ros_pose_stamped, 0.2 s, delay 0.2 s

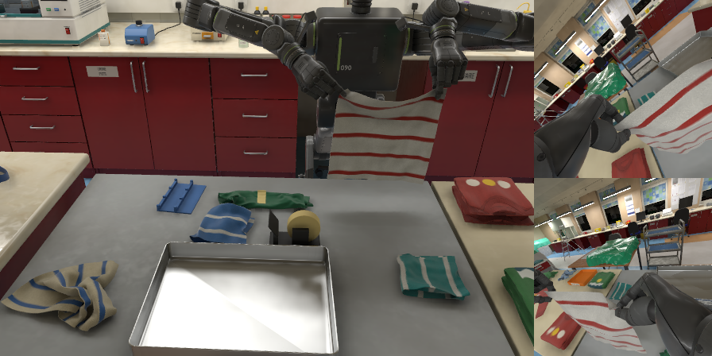R 471 -99 1125, 5 79 -61, 100 0 9, 0, tips 14 39 125, 17 51 126, 6 45 63, -10 43 56, -22 42 51. L 469 143 1122, 21 1 -98, -98 0 -21, 0, tips 16 -41 122, 17 -53 124, 7 -45 63, -10 -43 56, -22 -42 51. Base. Camera 1577 -237 1520, -86 -4 -51, -4 100 0
right_pose: {position: {x: 0.4713, y: -0.0991, z: 1.1250}, orientation: {x: -0.621, y: -0.649, z: -0.337, w: 0.282}}
right_gripper: {position: 0.0000}
right_thumb: {thumb_x: 0.0145, thumb_y: 0.0393, thumb_z: 0.1254}
right_index: {index_x: 0.0167, index_y: 0.0513, index_z: 0.1256}
right_middle: {middle_x: 0.0063, middle_y: 0.0448, middle_z: 0.0626}
right_ring: {ring_x: -0.0099, ring_y: 0.0428, ring_z: 0.0558}
right_little: {little_x: -0.0217, little_y: 0.0416, little_z: 0.0510}
left_pose: {position: {x: 0.4689, y: 0.1433, z: 1.1219}, orientation: {x: -0.702, y: 0.705, z: -0.072, w: 0.076}}
left_gripper: {position: 0.0000}
left_thumb: {thumb_x: 0.0158, thumb_y: -0.0407, thumb_z: 0.1225}
left_index: {index_x: 0.0168, index_y: -0.0533, index_z: 0.1238}
left_middle: {middle_x: 0.0065, middle_y: -0.0450, middle_z: 0.0627}
left_ring: {ring_x: -0.0102, ring_y: -0.0430, ring_z: 0.0559}
left_little: {little_x: -0.0220, little_y: -0.0422, little_z: 0.0509}
base: {forward: 0.0000, left: 0.0000, turn_left: 0.000}

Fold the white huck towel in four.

right_pose: {position: {x: 0.4670, y: -0.0993, z: 1.1172}, orientation: {x: -0.621, y: -0.649, z: -0.337, w: 0.283}}
right_thumb: {thumb_x: 0.0161, thumb_y: 0.0562, thumb_z: 0.1196}
right_index: {index_x: 0.0192, index_y: 0.0373, index_z: 0.1204}
right_middle: {middle_x: 0.0063, middle_y: 0.0448, middle_z: 0.0630}
right_ring: {ring_x: -0.0103, ring_y: 0.0424, ring_z: 0.0558}
right_little: {little_x: -0.0214, little_y: 0.0415, little_z: 0.0510}
left_pose: {position: {x: 0.4643, y: 0.1457, z: 1.1133}, orientation: {x: -0.702, y: 0.705, z: -0.070, w: 0.072}}
left_thumb: {thumb_x: 0.0168, thumb_y: -0.0480, thumb_z: 0.1199}
left_index: {index_x: 0.0180, index_y: -0.0463, index_z: 0.1208}
left_middle: {middle_x: 0.0065, middle_y: -0.0450, middle_z: 0.0626}
left_ring: {ring_x: -0.0107, ring_y: -0.0428, ring_z: 0.0552}
left_little: {little_x: -0.0214, little_y: -0.0415, little_z: 0.0515}
base: {forward: 0.0000, left: -0.0002, turn_left: 0.000}
